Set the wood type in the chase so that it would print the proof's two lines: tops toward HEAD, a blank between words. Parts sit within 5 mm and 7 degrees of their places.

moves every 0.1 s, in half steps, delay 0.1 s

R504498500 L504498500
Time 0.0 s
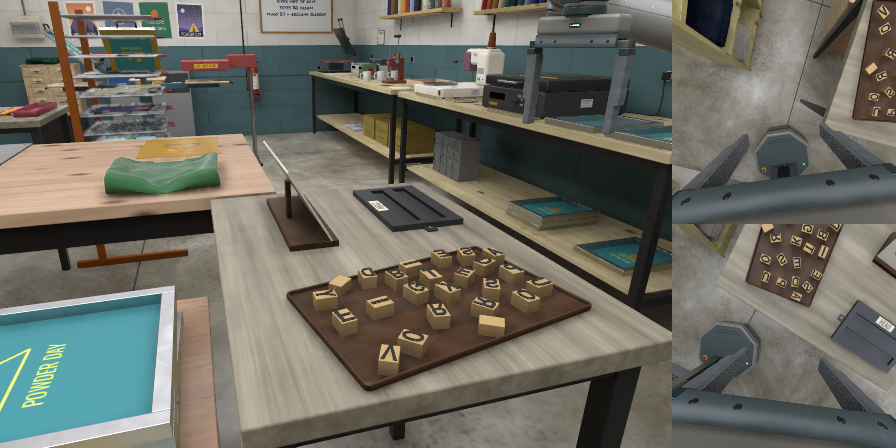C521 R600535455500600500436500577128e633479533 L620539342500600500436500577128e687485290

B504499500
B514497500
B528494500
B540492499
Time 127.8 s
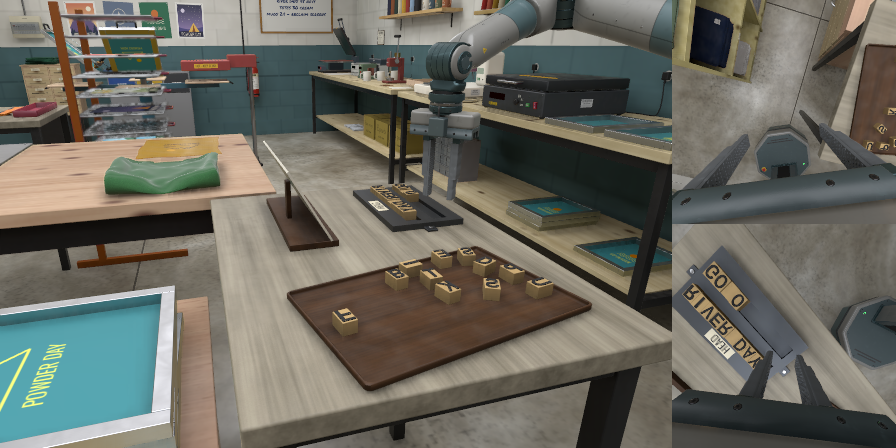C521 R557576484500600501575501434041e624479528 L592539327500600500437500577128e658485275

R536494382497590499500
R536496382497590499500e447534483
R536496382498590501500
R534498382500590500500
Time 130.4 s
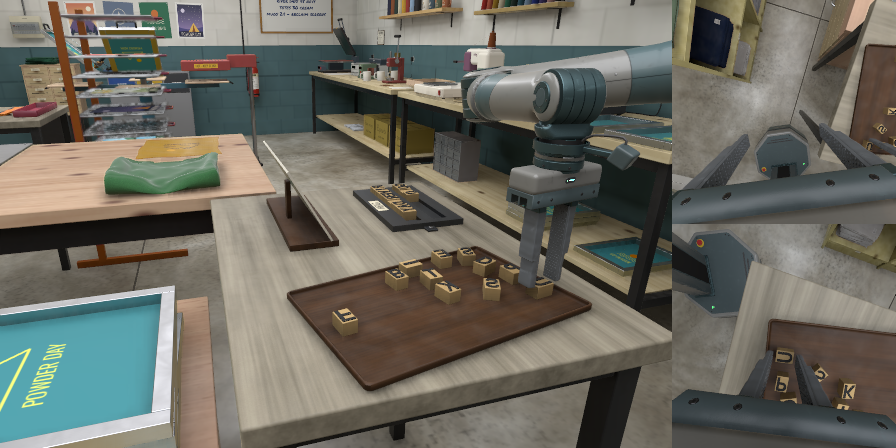C521 R577586409500600500410500457041e578525493 L592539327500600500436500577128e658485275

R503504501
hold
hold
R504498498500502500460
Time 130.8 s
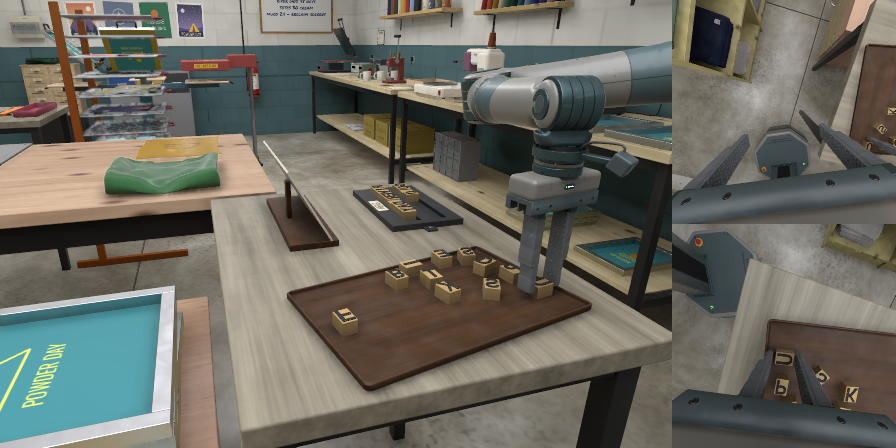C521 R577587409500600500410500457041e579525494 L592539327500600500436500577128e658485275

hold
hold
R502498499
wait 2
R503484501
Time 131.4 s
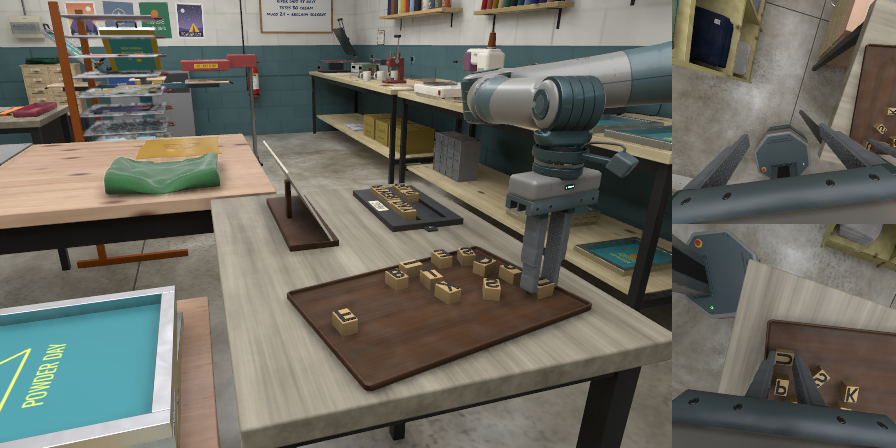C521 R577587409500600500409500458031e578525493 L592539327500600500436500577128e658485275

R503470501
R502454499
R501450502500496500500
R497456519501484502500
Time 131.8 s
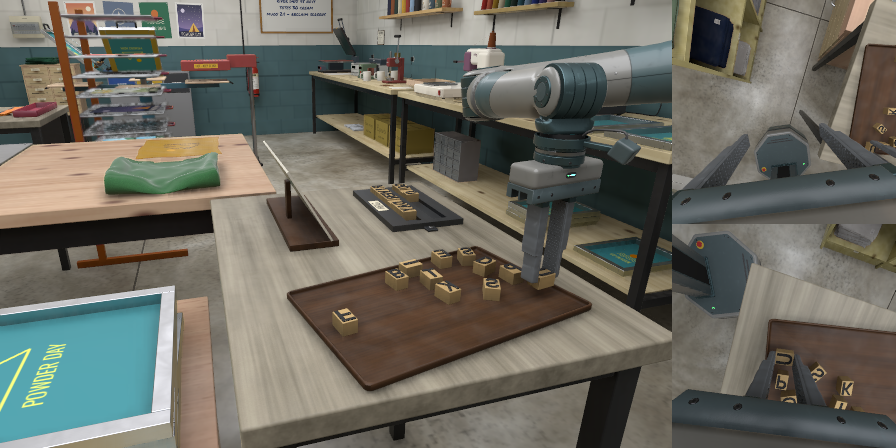C521 R577580409500600499410500457031e578523493 L592539327500600500436500577128e658485275

R493468540501466502500
R483478570501444502500
R478482593501426502500
R474486610502416504500
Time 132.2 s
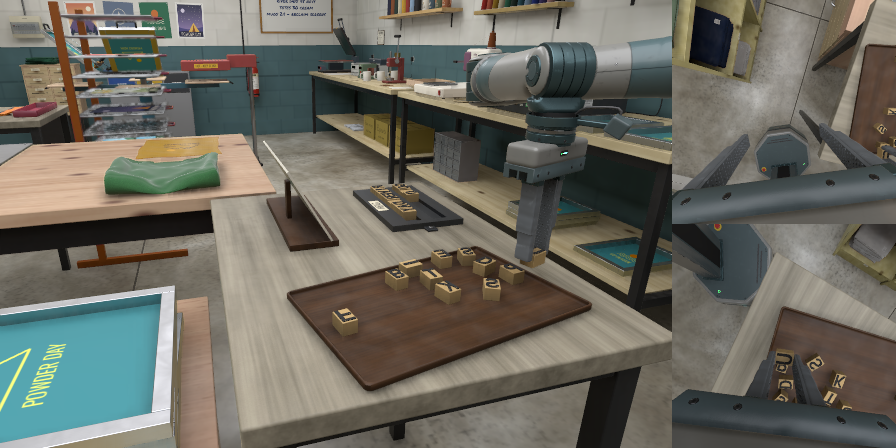C521 R574576419499600500426499432031e585514503 L592539327500600500437500577128e658485275

R474486615500410504500
R472490615500408506500
R470490616502406506500e593406563
R469492614502406506500
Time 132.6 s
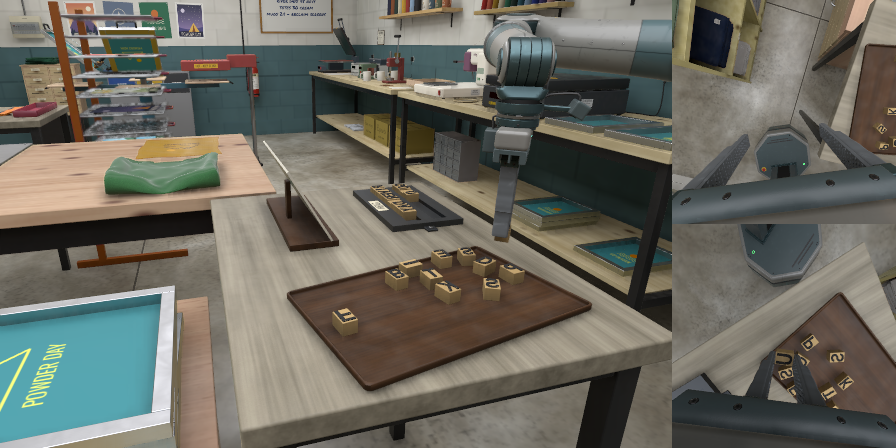C521 R569575440497600499474498404031e602494519 L592539327500600500436500577128e658485275

R471494614504408505500
R473496613504408505500
R473496613505410507500
R472498611505410507500
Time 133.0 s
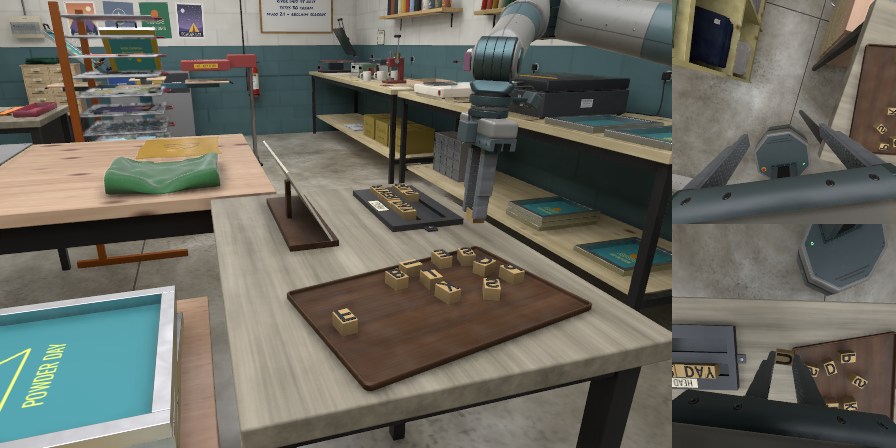C521 R563574460495600498530500404031e617482526 L592539327500600500436500577128e658485275

R472498611505410507500
R472502611507408506500e547482515
R473504613507408506500e545490516
R472506615507406506500e538500515
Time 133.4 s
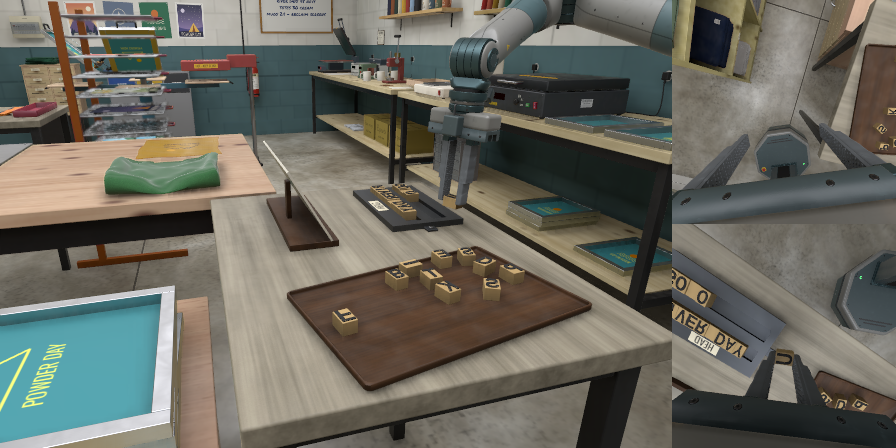C521 R557575480492600497576504435031e627477529 L592539327500600500436500577128e658486275

R472506615507406508500e531506513
R472508615509406507500e524510512
R472510615509408507500e518518512
R473512613509410507500e511526511
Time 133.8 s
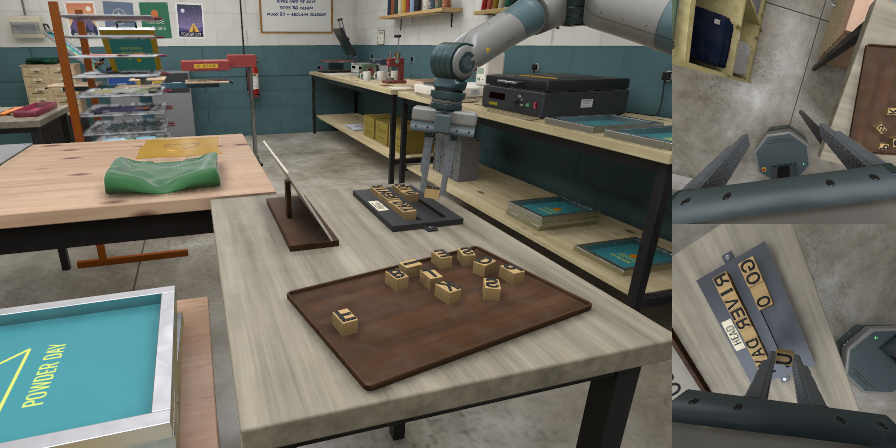C521 R552577501490599496599509487031e633478531 L592539327500600500436500577128e658485275

R476514594509424507500
R485514569509442505500
R493510540506466504500
hold
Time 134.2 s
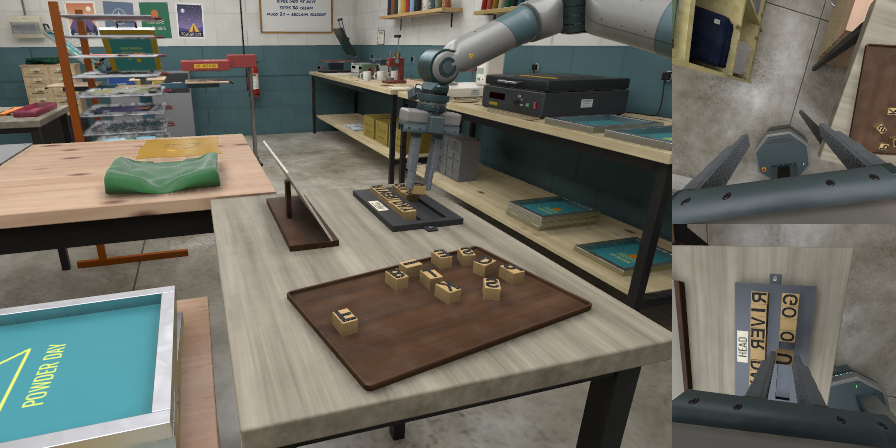C521 R548580515488599496596512525031e634482533 L592539327500600500437500577128e658486275

hold
hold
R504508498
R504518498
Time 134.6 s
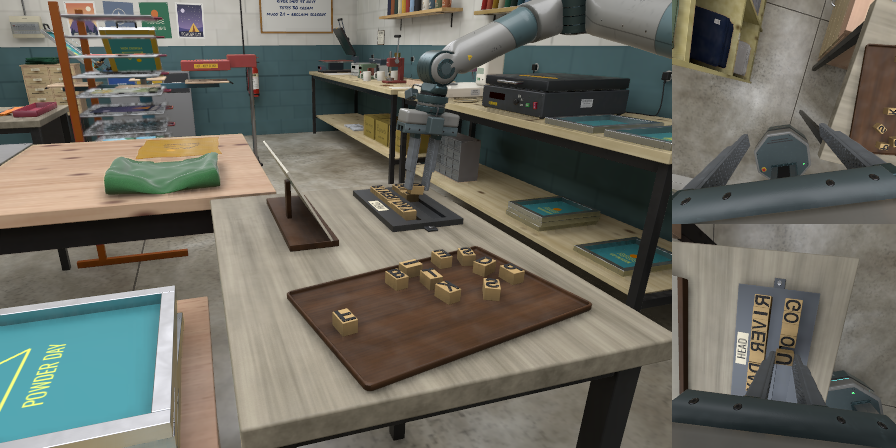C521 R548580515488599497595513527031e634482533 L592539327500600500436500577128e658486275

R502524499
R503520501
R505512502
R507504501501500497500
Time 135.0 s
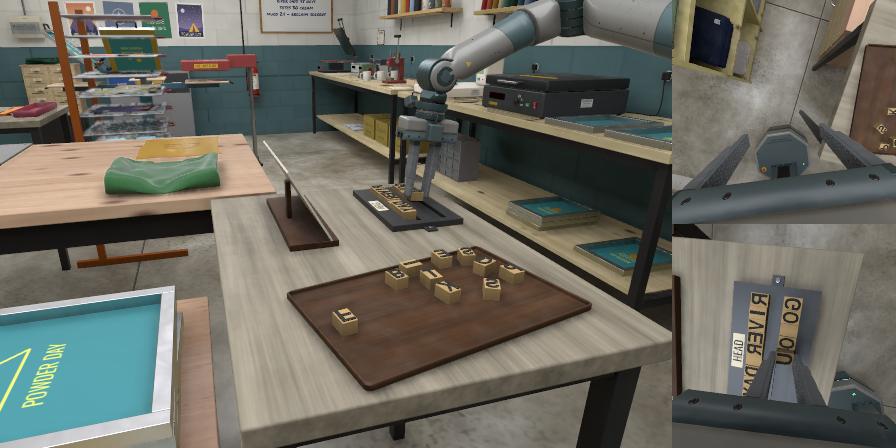C521 R548584515488599497596512527031e633483533 L592539327500600500436500577128e658485275

R506502500503500490500
R504502500505500485500
R501506502506500482500
R500508504505500485500
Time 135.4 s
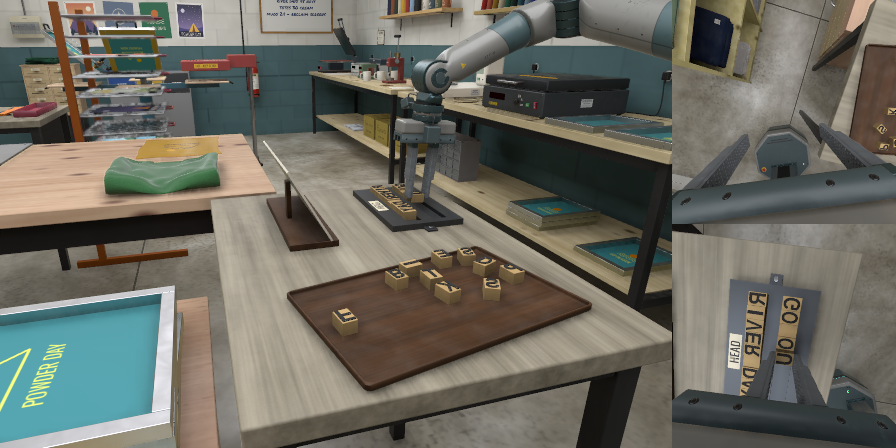C521 R548585516496600499596505527031e628483531 L592539327500600500436500577128e658485275

R500508504503500490500
R500502504500500496510
R503500501500500500508
hold
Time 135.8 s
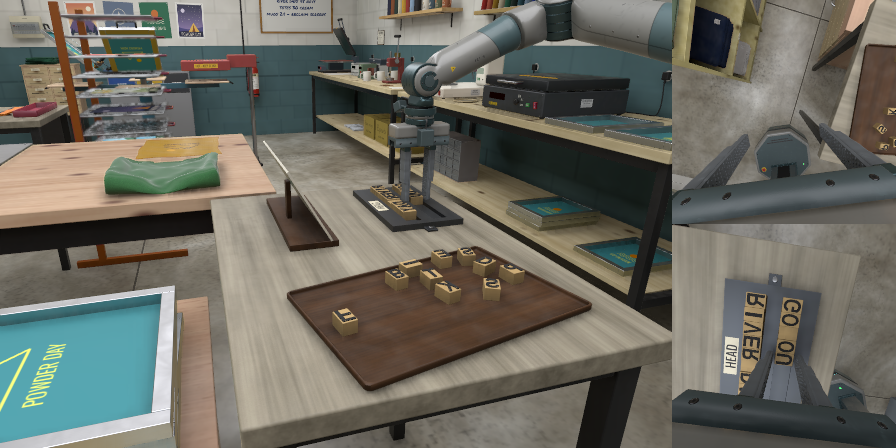C521 R548587516500600500596500527039e625485530 L592539327500600500437500577128e658485275

hold
hold
hold
R503476501
R501458497
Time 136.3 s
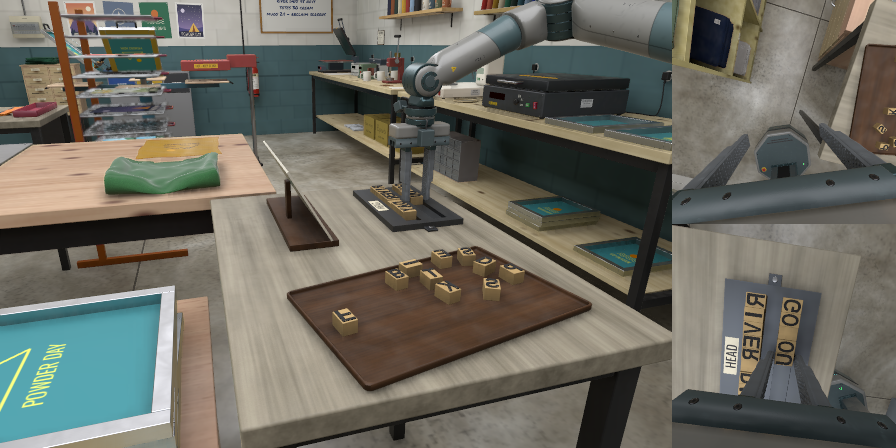C521 R548586516500600500596500527039e625484530 L592539327500600500436500577128e658485275

R500454478500508500500
R498464453500518500500
R492474423500532500500e477506492
R489478399500544500500
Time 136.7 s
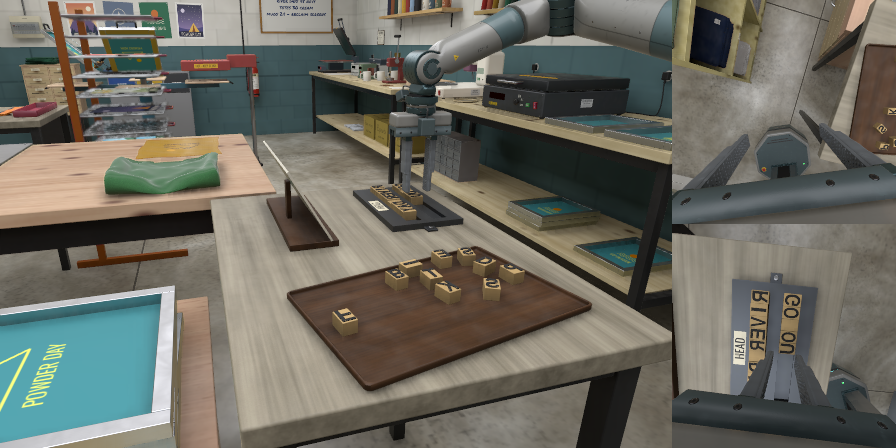C521 R547579510500600500598500518039e625483530 L592539327500600500436500577128e658485275

R484480372500554500500
R484482355500562500497
R484484345500566500500
R483488343498568501500
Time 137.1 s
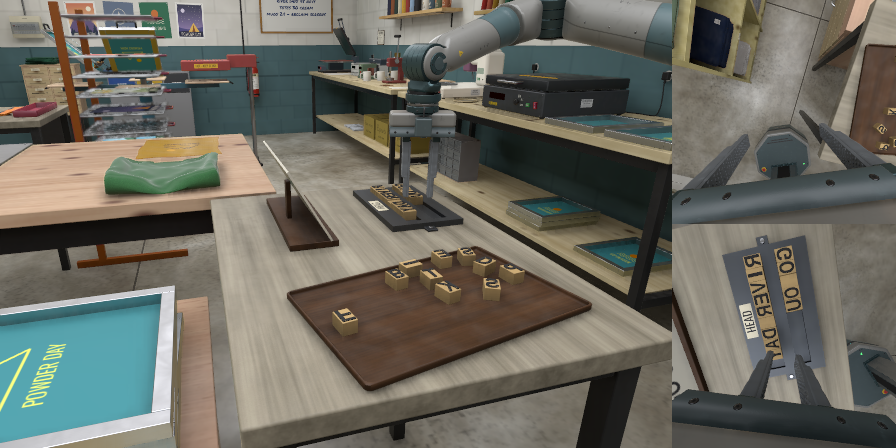C521 R544577489500600501599500487036e619485527 L592539327500600500436500577128e658485275

R483492343498568501500
R484494345498568501500
R484498345498566501500
R483500343498566501500
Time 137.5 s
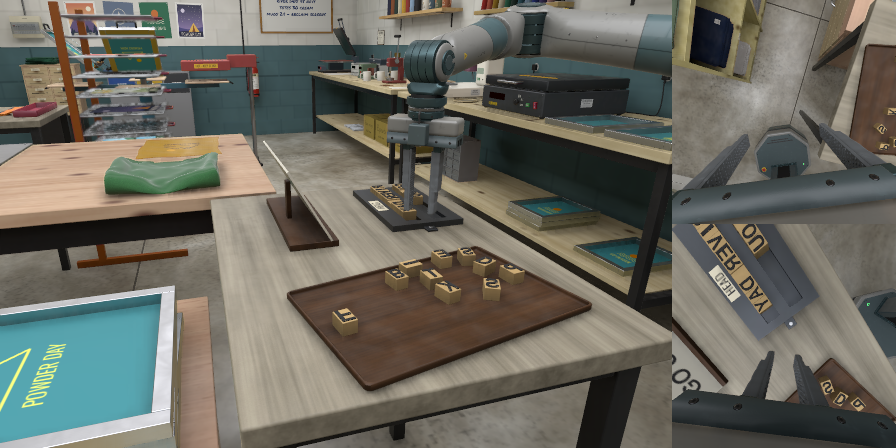C521 R540575457500600500583500444036e600498518 L592539327500600500437500577128e658485275

R483506343500566500500
R482508345500566500500
R484512355500564500500e411584394
R486514372498556501500
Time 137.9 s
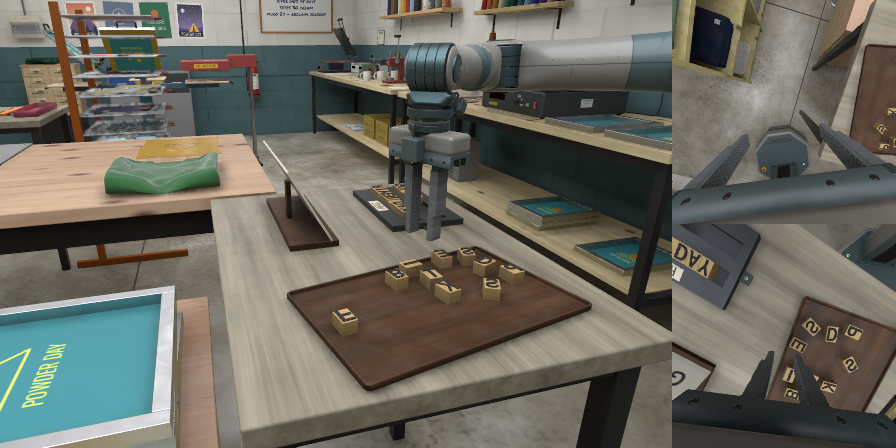C521 R537577430501600500554500416036e583515501 L592539327500600500436500577128e658485275

R491514400499544503500
R495514431499530503500
R500510463500516500500
R500504485
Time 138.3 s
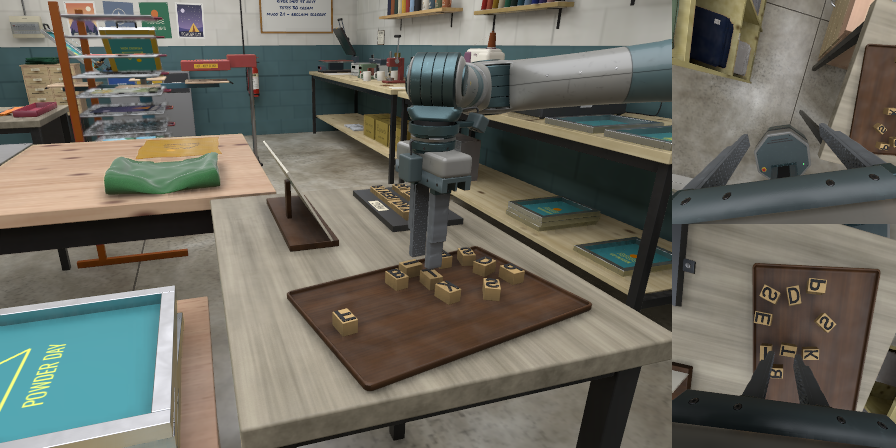C521 R535580415500600500534500406036e575522490 L592539327500600500437500577128e658485275

R501500497500502500500
hold
hold
hold
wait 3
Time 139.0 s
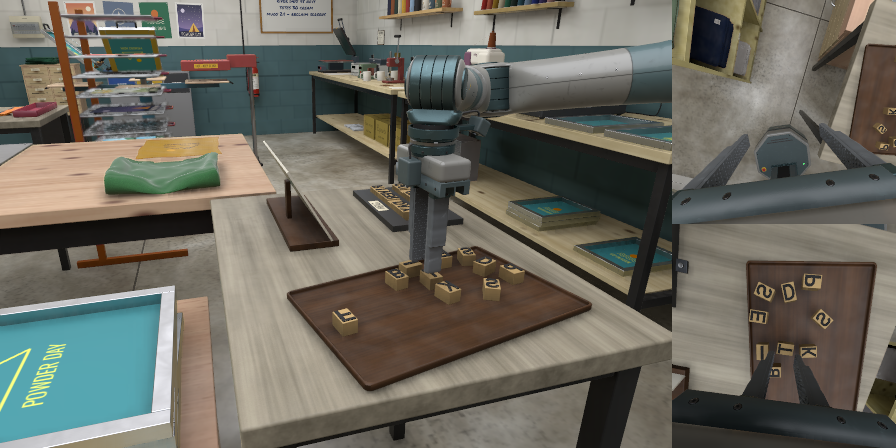C521 R535580415500600500534500406036e575522489 L592539327500600500436500577128e658485275

R504510498
R504522498
R504530498
R504526498
R504518498
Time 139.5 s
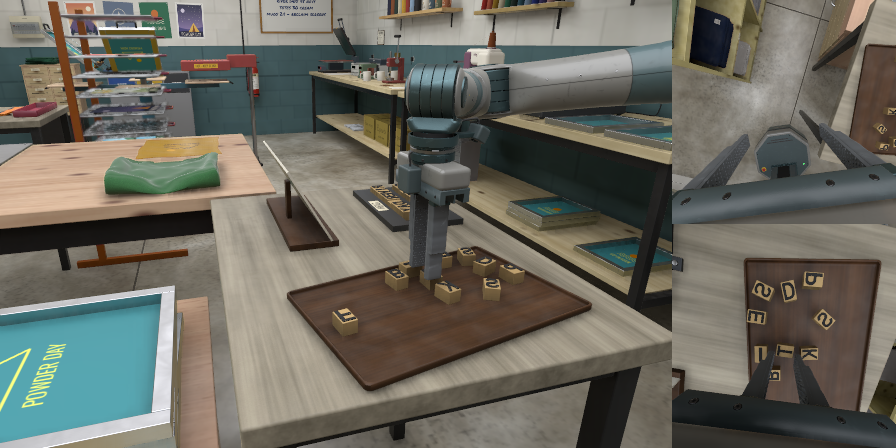C521 R535585415500600500534500406036e575523489 L592539327500600500436500577128e658485275

R503510501
R503504501
hold
hold
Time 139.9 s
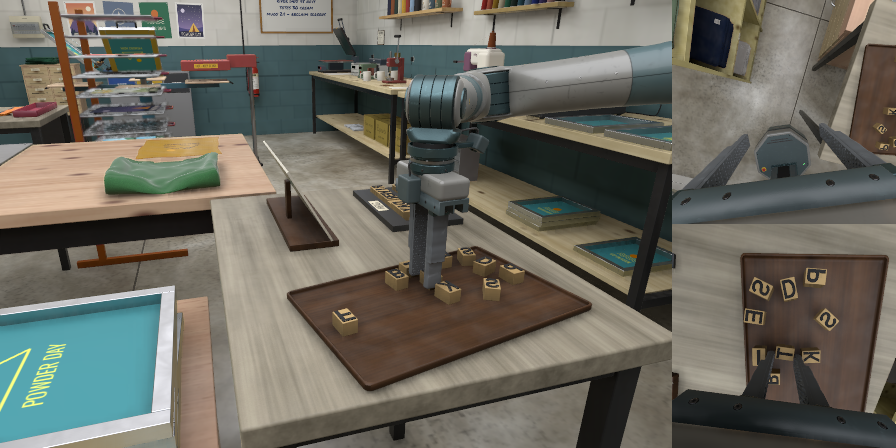C521 R535587415500600500534500406036e576524489 L592539327500600500436500577128e658485275

R502496499500500500464
hold
hold
hold
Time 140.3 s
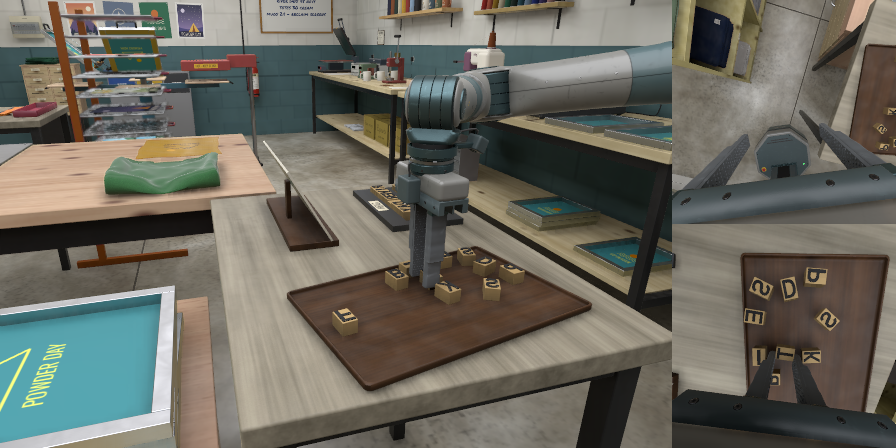C521 R535587415500600500534500406031e576524489 L592539327500600500436500577128e658485275

hold
R504498500
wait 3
R502484499
R502468499
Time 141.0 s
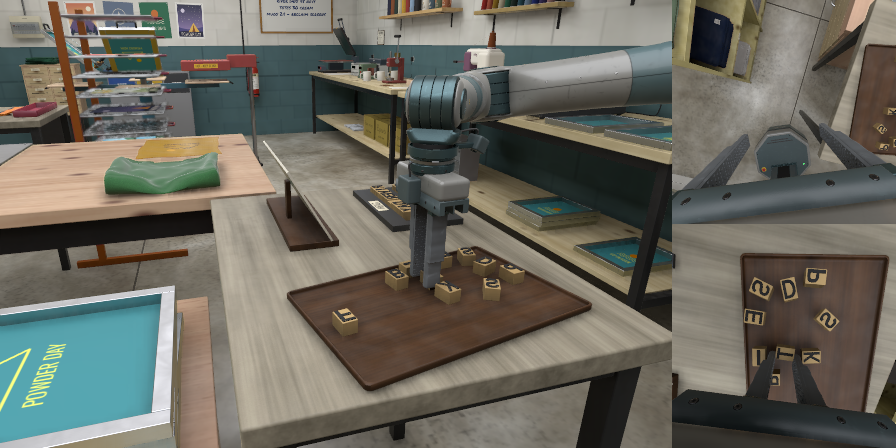C521 R535587415500600500534500406031e576524489 L592539327500600500436500577128e658485275

R502454499
R503448503500498500500
R506454521499490503500
R511466547499478503500
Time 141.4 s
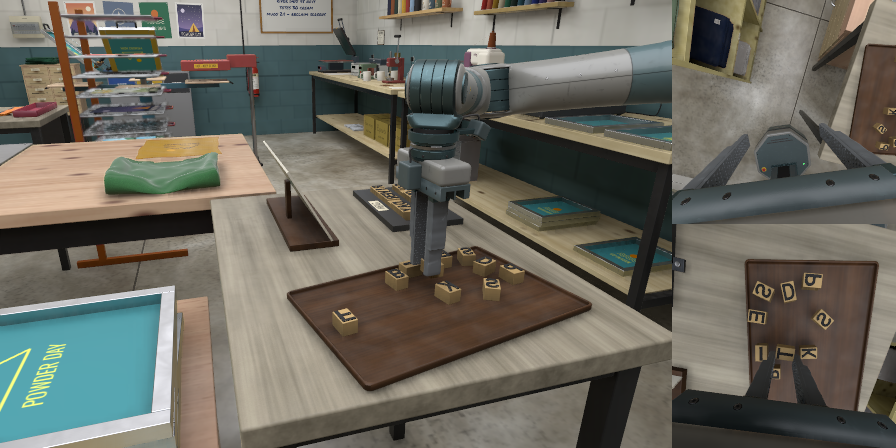C521 R535581415500600500534500406031e575522489 L592539327500600500436500577128e658485275

R516476582499464503500
R521480610500450504500
R526482636500438504500
R528486653502428506500
